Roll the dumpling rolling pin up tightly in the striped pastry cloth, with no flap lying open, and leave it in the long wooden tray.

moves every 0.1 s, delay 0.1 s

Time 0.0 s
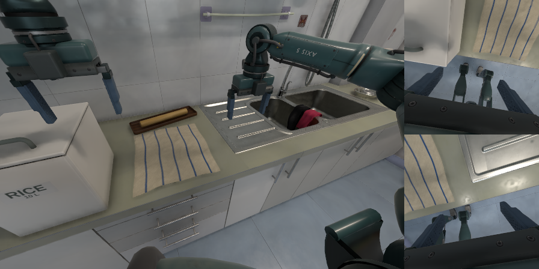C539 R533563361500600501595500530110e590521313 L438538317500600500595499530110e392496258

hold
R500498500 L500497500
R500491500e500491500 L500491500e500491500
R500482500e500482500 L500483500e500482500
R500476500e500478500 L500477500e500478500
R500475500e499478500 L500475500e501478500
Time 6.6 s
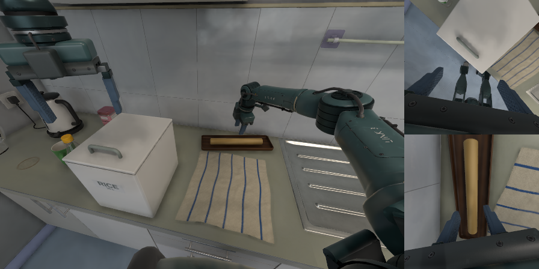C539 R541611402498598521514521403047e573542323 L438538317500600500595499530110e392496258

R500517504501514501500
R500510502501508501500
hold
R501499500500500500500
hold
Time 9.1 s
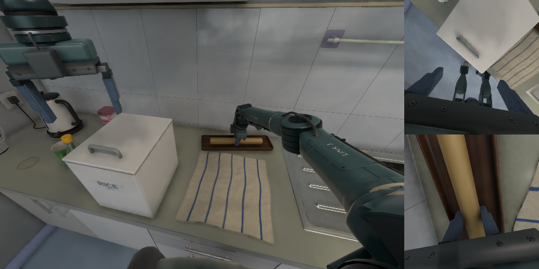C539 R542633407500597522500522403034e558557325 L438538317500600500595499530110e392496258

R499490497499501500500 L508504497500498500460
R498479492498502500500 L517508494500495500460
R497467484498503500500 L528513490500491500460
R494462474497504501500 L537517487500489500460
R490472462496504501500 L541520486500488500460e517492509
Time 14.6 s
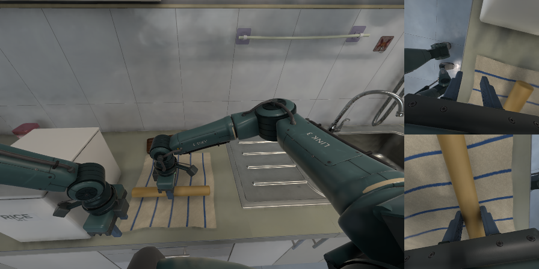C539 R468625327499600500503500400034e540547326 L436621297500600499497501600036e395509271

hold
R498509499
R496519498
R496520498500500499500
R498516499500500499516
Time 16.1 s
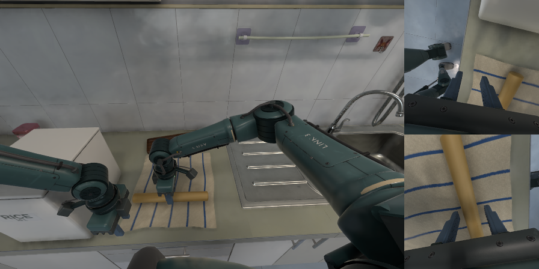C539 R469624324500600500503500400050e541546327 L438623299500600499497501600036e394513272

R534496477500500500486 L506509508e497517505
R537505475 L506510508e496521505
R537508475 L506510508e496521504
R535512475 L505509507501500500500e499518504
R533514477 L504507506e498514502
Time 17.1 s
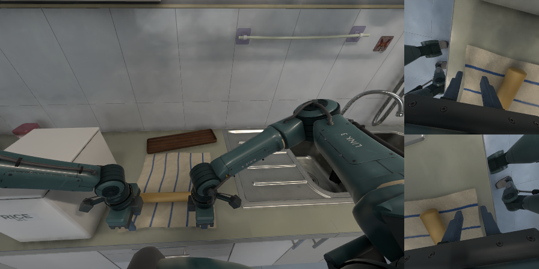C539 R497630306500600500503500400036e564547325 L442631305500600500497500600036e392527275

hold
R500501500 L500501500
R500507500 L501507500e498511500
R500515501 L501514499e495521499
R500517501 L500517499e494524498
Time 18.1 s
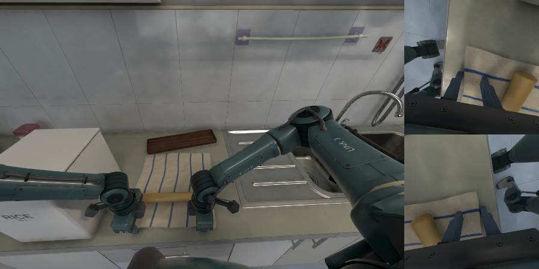C539 R497637306500600501503501400036e562551326 L442637305500600501497499600036e389538274

R500503501499500499491 L499503500499500500491e500504500
R500503501499500500482 L499503501499500500482e499508499
R500503501499500500500 Le497508499
R501503500499500500490 L500503499499500501490e497510497
R501503500499500499491 L500503499499500501491e498510498
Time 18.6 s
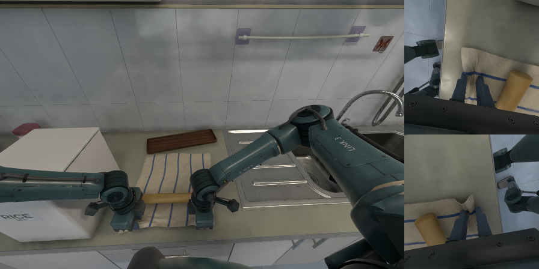C539 R496637307500600501503501400015e563551325 L442637306500600501497499600014e388539273

R501503500499500499493 L500503500499500500494e498508498
R501503500 L499503500499500500495
hold
R501503500499500500500 L499503500499500500500
hold
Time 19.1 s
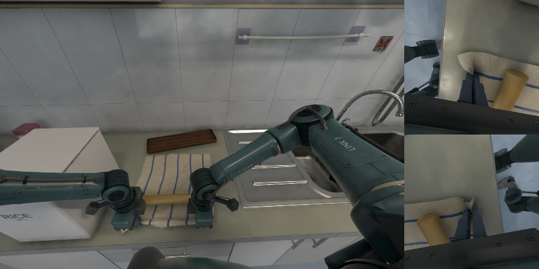C539 R496636307500600501503501400007e562551326 L442637306500600501497499600003e387542273

hold
R501497501 L499497500
R501490502 L499490501
R500482504 L500482504
R500479507 L500479507
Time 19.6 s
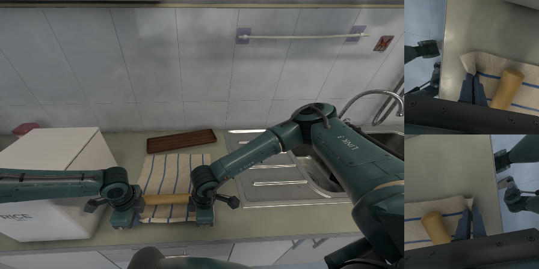C539 R497632308500600500503500400007e564548325 L442632307500600500497500600002e387540272

R499480513 L500480513
R498484519 L499484519
R499490525 L499490525
R500495530 L499496528e511499510
R499500532 L499501530
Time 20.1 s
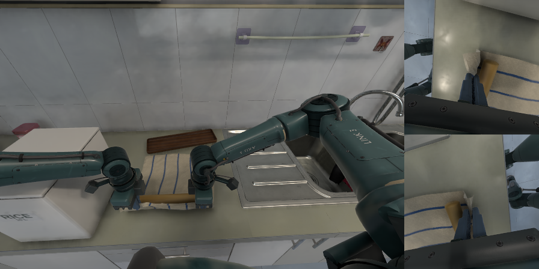C539 R496625318500600500503500400007e566544325 L441625316500600500497500600002e388537273

R499504531 L499504531
R499507528 L499507528
R499508526 L499507525
R499508522 L499507521
R499508517 L499508518
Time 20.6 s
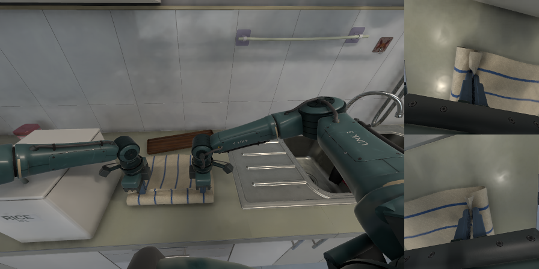C539 R496629334500600500503500400007e565546325 L441629332500600500497500600002e397543280

R500508513 L500509514
R500508508 L500509508
R500506500 L500506501
R500504493 L500503493
R500502485 L500502484e492494496
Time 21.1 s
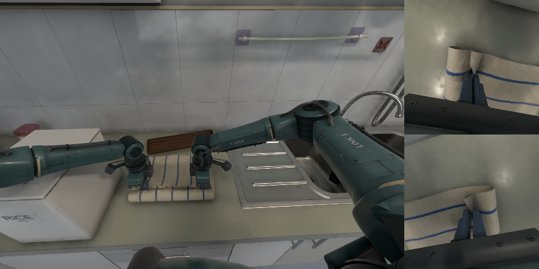C539 R496633337500600500503500400007e564548325 L441633336500600500497500600002e400546281

R501501478e503499500 L501501478
R501500471e502497500 L501500471
R501499468e501497500 L501499468
R501500468 L501500468
R501500472 L501500471
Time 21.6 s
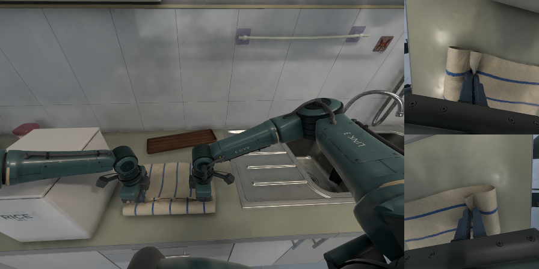C539 R496632323500600500503500400007e565546325 L442632322500600500497500600002e393541277

R501500479 L501500479
R501500488500500500516 L500500489500500500520
R500501499 L500501499
R499500507499500500516 L500501507499500500520
R499499508 L500499508
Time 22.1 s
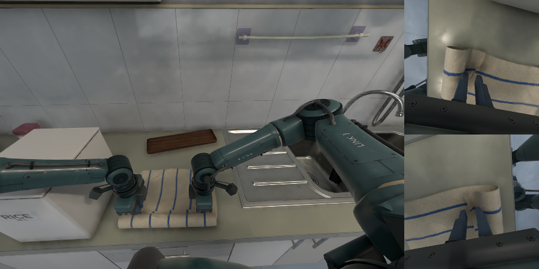C539 R496632317500600500503500400023e565547325 L442632315500600500497500600019e389540274

R500496506500500500500 L500496506500500500500
R500491505 L500490505
R500486503500499500500 L500485504500501500500
R500486500500493500500 L500486500500507500500
R500488497500486500500 L500489496500513500500
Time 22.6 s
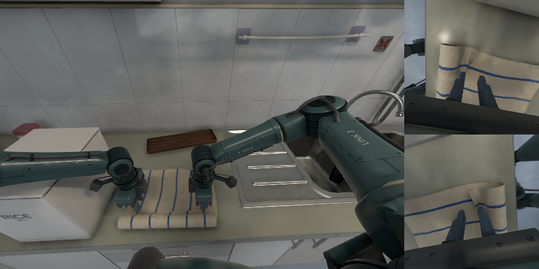C539 R496627319500600500505500400026e566545325 L442627317500600500499500600026e390539275

R498490493500484500500 L501491494500516500500e497491497
R497493491500483500500 L502493492500517500500e497492497
R496497490500483500500 L502497490500517500500e497496497
R496500488500484500500 L502499488500517500500e497496497
R495501487500484500500 L503500487500517500500
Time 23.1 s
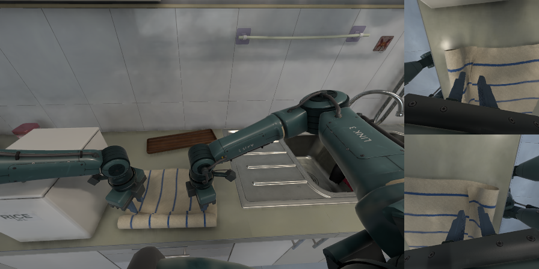C539 R495623315500600500535500406026e565542326 L442623313500600500530500596026e388535273

R495500487500483500500 L503500488500516500500
R495500487500483500500e490495502 L503501488499516500500
R495501488500484500500e490495502 L503501488499516500500
R495502489499485500500e491501501 L503502488500516500500
R496504490499486500500e493503501 L502504490500514500500
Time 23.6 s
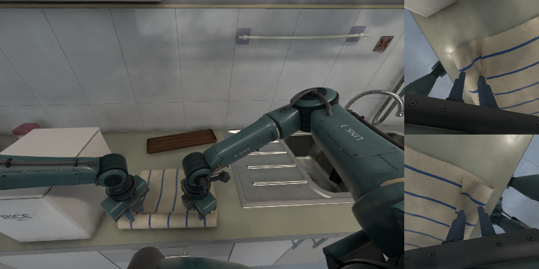C539 R492624307500600500565500424026e559541327 L444624306500600500560500580026e387534272

R498510494500492500500 L501510494500508500500
R499513497 L501514497
R500509499500500500500 L501509499
hold
hold
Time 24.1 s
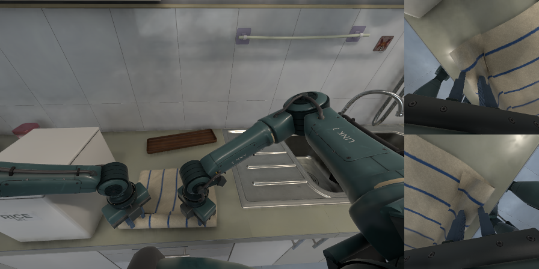C539 R491628305500600500571500429026e557543327 L445628304500600500566500575025e387536272

hold
R500502496 L500502496
R501502490 L500502491
R501501485 L500502485
R501502482 L500502482
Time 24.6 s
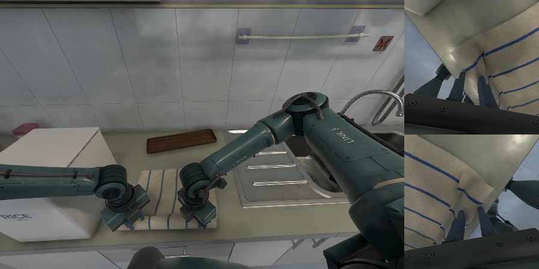C539 R491628302500600501570500429026e556544327 L445628300500600500566500575025e386536271

R501502484 L500502484
R501502489 L500502489
R501502499 L500502499
R500502509 L500502509
R500502520 L499502520e507499507
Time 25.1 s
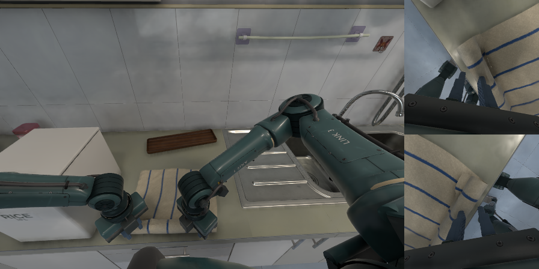C539 R491628299500600501570501429026e555544327 L445628298500600501566500575025e385536270

R500502527 L499502527e509499509
R500502531 L499502531
R499502531 L498501530
R499502525 L498495524
R500503517 L499490514
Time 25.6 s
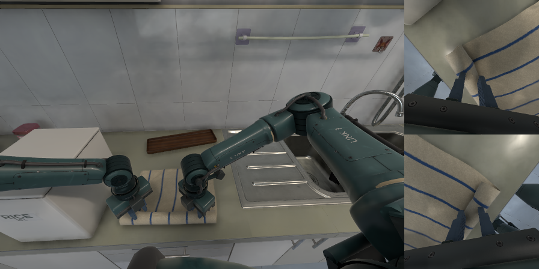C539 R491628312500600500571500429026e558543327 L444628311500600500566500575025e389537274

R500503509 L500491490
R500502504 L501498469e489492490
R500496501 L501507475
R500491497 L500512491
R500492481 L500509499
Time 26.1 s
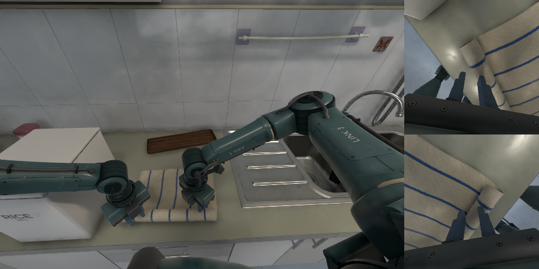C539 R491627315500600500570500429026e559543327 L444627304500600500566500575026e387535272

R501497467 L500503501
R501506480e495501501 L500503505
R500512504 L500503512
R499509520 L499503520
R499503526 L499503526
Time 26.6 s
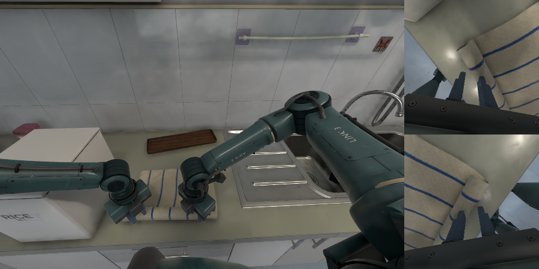C539 R491628309500600501570500429026e557543327 L444628308500600501566500575025e388536273

R499503530 L499503530
R499502531 L498503530
R500496525 L498502525
R500490514 L499503517
R500491490 L499503509
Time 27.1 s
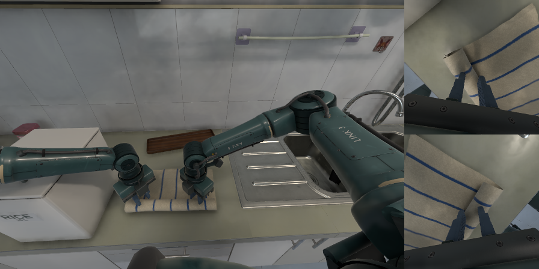C539 R491626324500600500570500429026e560541326 L444628323500600500566500575026e394540278

R501498470 L499501502
R501507475 L499496500e500495500
R500512491 L499490497e499489499
R500508499 L501491481
R500503501 L502497468
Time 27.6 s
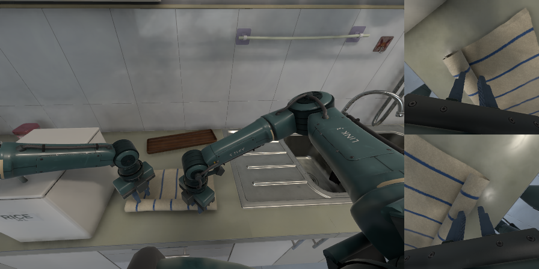C539 R491627315500600501570500429026e559543327 L444625320500600500566500575026e392536276

R500503506 L501507481
R500502512 L500512503
R500503521e501498500 L499510520
R500503527e501498500 L499504527
R499503530 L498503530
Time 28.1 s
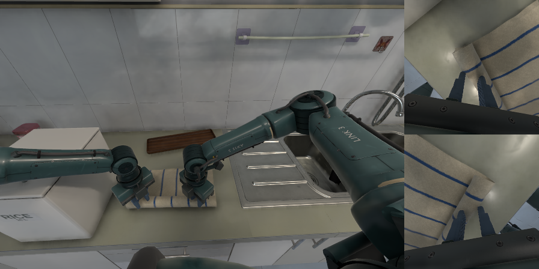C539 R491628323500600501570501429026e559542327 L444628322500600501566499575025e393539278

R499504531 L498504530
R500503525 L499504524
R500503517 L499504516
R500503510 L499503508
hold
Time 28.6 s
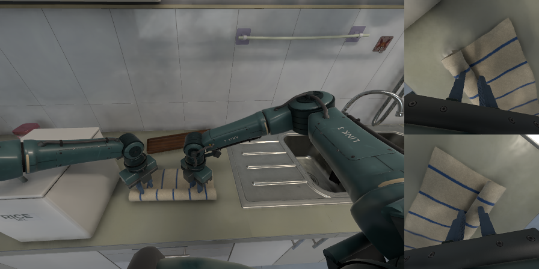C539 R490628334500600500570500429026e559543327 L444628333500600500566500575025e398541281

hold
hold
R500503500 L499497501
R500503499 L499491499
Re499501500 L501491484e491489494
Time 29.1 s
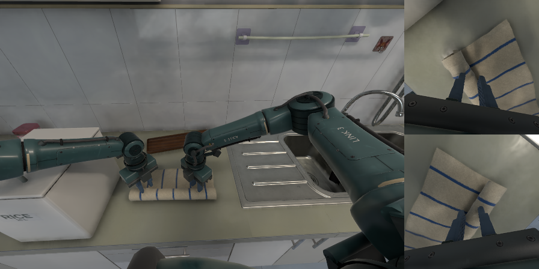C539 R490628334501600500570499429026e559543327 L444626333500600500566500575026e398540281

R500502500 L501497470e485490490
R500496500 L500506477e491497493
R500491497 L500513492
R501491483 L501510499
R501497471 L501503501
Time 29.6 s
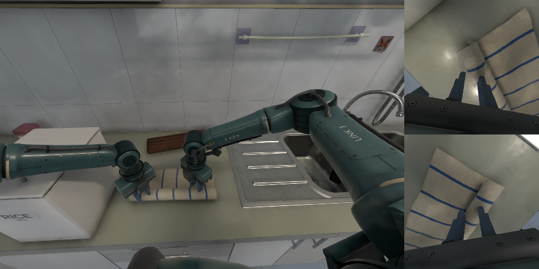C539 R490625332500600500570500429026e559542326 L444628324500600501566500575025e394539278

R501507483 L500503505
R500512504 L500503511
R499510519 L500503519
R499504526 L499503526
R499503530 L499503530
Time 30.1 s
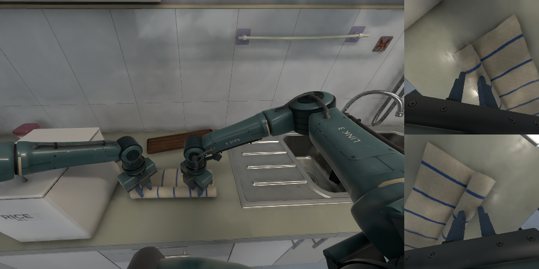C539 R490628331500600501570500429026e559543327 L444628331500600501566499575025e397540280

R499502530e494500501 L499504530499500500500
R499496524 L499504524e517508509
R500492514 L499504516e513504507
R500493491 L499504508
R501498471 L499503502
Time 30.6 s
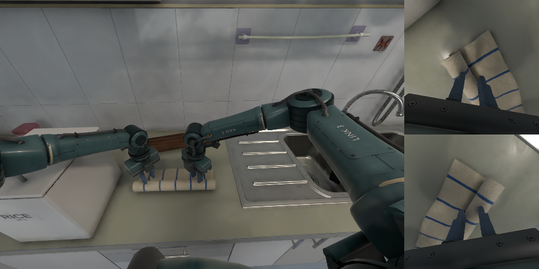C539 R490625342500600500570500429026e558541327 L443627343500600500566500575026e405543285

R501506476 L499498501
R500511492 L500492498
R499509499 L500492482
R500504501 L501497468
R500504505 L500507481
